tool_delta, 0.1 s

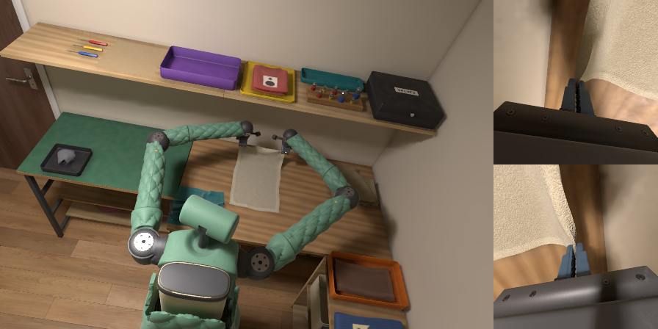R 442 1416 1455, 4 94 34, 10 -35 93, 4. L 180 1415 1481, 4 94 34, -10 35 -93, 4. Base. Camera 1547, 11 73 68, 99 -15 0

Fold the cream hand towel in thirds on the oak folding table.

R502485501500500500497 L498515501500500500499
